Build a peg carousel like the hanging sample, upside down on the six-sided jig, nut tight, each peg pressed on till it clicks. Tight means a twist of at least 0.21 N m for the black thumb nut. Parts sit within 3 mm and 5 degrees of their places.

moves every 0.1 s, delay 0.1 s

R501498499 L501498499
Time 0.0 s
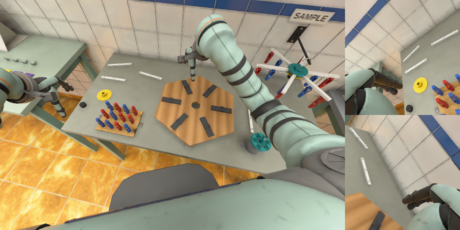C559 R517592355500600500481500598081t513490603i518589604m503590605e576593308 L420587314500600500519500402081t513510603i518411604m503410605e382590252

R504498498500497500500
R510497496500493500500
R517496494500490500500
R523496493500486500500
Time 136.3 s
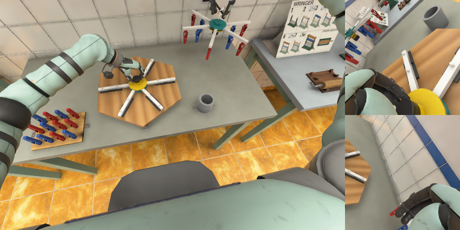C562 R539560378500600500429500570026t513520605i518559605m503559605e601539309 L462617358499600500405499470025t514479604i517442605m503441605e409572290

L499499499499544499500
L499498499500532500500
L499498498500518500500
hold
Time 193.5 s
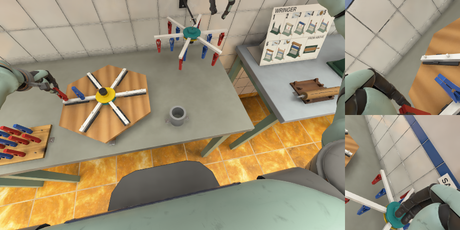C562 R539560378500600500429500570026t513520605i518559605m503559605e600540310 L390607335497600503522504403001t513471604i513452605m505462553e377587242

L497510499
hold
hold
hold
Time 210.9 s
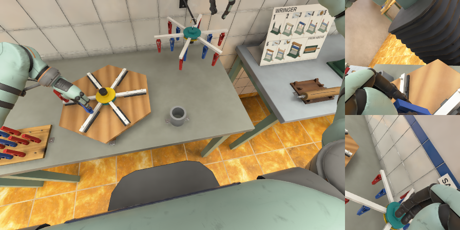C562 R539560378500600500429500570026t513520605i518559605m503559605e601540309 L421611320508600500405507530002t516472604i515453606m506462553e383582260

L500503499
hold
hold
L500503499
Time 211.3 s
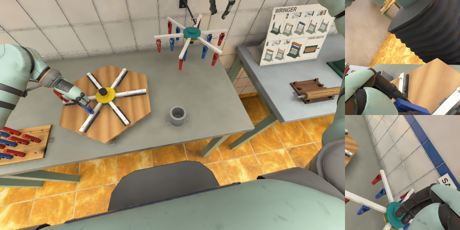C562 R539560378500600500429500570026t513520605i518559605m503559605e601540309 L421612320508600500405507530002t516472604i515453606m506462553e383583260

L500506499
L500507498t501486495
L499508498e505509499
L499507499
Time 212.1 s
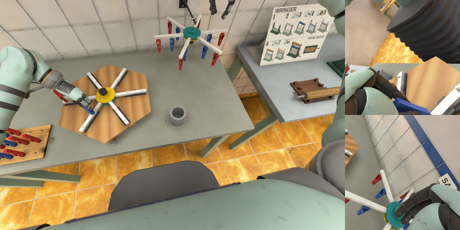C562 R539560378500600500429500570026t513520605i518559605m503559605e601540310 L421613320508600500405507530001t516471604i515452606m506462553e384585260

L499502499500509500500
L500501499500513500500
L500500499500514500500
L499499499500511500500t499486495
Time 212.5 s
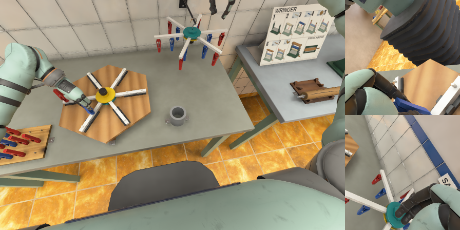C562 R539560378500600500429500570026t513520605i518559605m503559605e601540309 L421613320508600499411507546001t518471604i515452606m506462553e385582263

L499499498500508500500
hold
hold
L500499499t498489497i501511496
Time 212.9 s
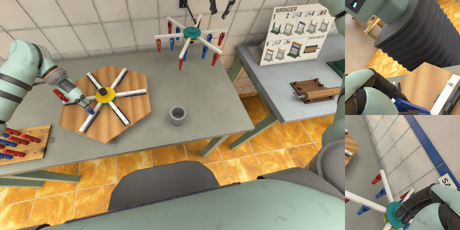C562 R539560378500600500429500570026t513520605i518559605m503559605e601540309 L421613319508600498415508552002t518471604i515452606m506462553e385580265

L500498499t499496499i500504499
Lt500501500i500499500
Lt500501500i500499500
Lt500502500i500499500
Lt500502500i500498500
Lt500503500i500497500
Lt500502500
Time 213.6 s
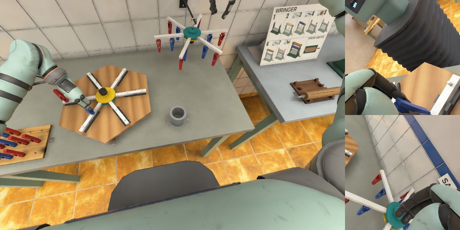C562 R539560378500600500429500570026t513520605i518559605m503559605e601540309 L421613319508600498415508552008t518475604i515448606m506462553e385580265

Lt498500500i499497499m500501503
L500497499t497500500i499497499m500500505
L500491499500498500500t496503500i498496499m500500505
L500484498500495500500m500500505
L499478498500490500500i499498500m500501504
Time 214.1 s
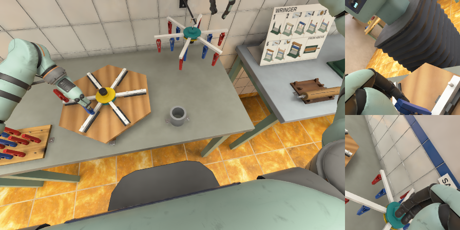C562 R539560378500600500429500570026t513520605i518559605m503559605e601540309 L421611319508600498414507550011t515477604i513444605m506462558e384579264

L499475498500485500500t499501500m500501503
L497475497500483501500m500500502
L495475497500482501500t499500500
L493475496500482500500e491495487
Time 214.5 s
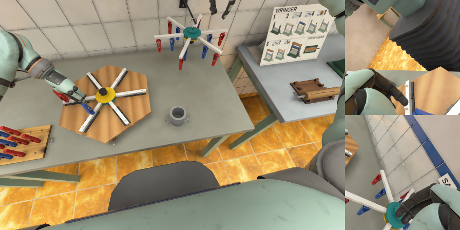C562 R539560378500600500429500570026t513520605i518559605m503559605e601540309 L420600319506600500404506529013t513478604i513443605m506463561e379575259

L491476495500482500500
L487479494500482500500
L484483492500482500500
L480488491500482500500
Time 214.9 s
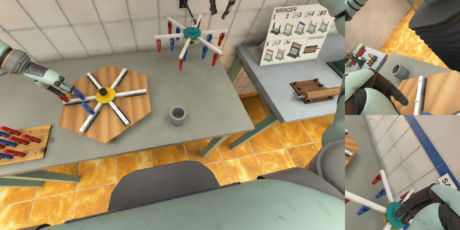C562 R539560378500600500429500570026t513520605i518559605m503559605e601540309 L415591317506600502400505501013t513478604i513443605m506463562e374571251

L478492490500482500500
L478497490499482501500
L478501490499482501500
L478504490500483500500e496504475
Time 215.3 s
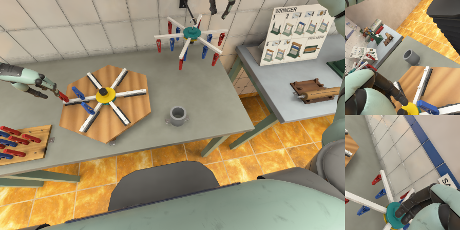C562 R539560378500600500429500570026t513520605i518559605m503559605e601540309 L405589313504600503404505473013t513478604i513443605m506463562e370570239

L478507490500482500500e498506476
L479508490499482501500e498505476
L480509490499482501500
L480510491499482501500
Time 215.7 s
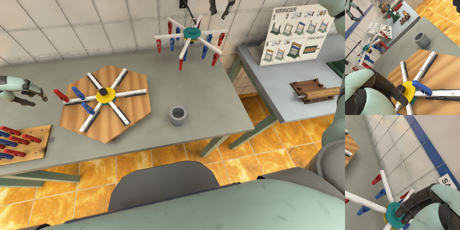C562 R539560378500600500429500570026t513520605i518559605m503559605e601540310 L395592309503600503415504447013t513478604i513443605m506463562e369572228

L480511491499483501500
L481512491500483501500
L482513491500482501500
L482513491499482501500
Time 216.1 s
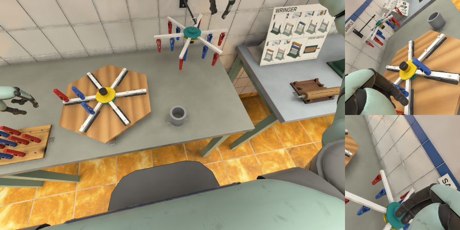C562 R539560378500600500429500570026t513520605i518559605m503559605e601540310 L386598306501600503433503426013t513478604i513443605m506463562e369574218

L482513492499482500500
L482514492500482500500e506511485
L483514492500482501500e507511486
L483514492499482501500e506509487
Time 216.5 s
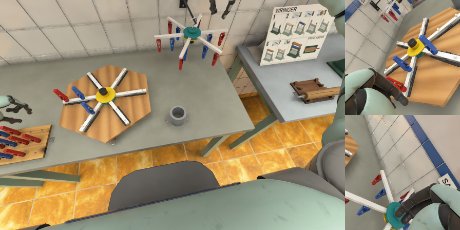C562 R539560378500600500429500570026t513520605i518559605m503559605e601540310 L377605303501600503456503410013t513478604i513443605m506463562e372578210

L483515492499482501500
L484516492499482501500
L484515492500482500500
L484515493500482500500
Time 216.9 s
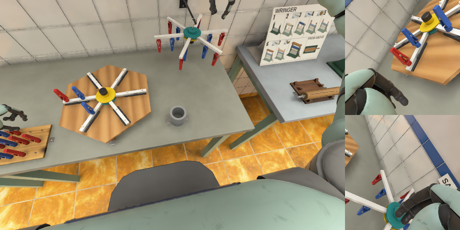C562 R539560378500600500429500570026t513520605i518559605m503559605e601540310 L369612299500600501483501402013t513478604i513443605m506463562e374582205

L485516493499482500500
L486516493499483501500
L488514494500486501500
L492510496500489500500
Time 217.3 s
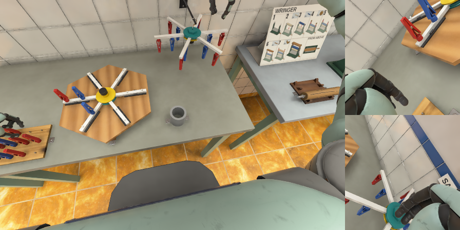C562 R539560378500600500429500570026t513520605i518559605m503559605e601540310 L363620297500600500509500400013t513478604i513443605m506463562e377585202

L496506497500493500500
L499502498500497501500
hold
hold
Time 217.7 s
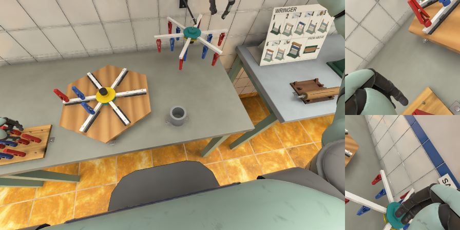C562 R539560378500600500429500570026t513520605i518559605m503559605e601540310 L361623296500600500518500402013t513478604i513443605m506463562e378586201

L501499499500500500500
hold
L500503499
L501511499e505510503
L502515500e507512503
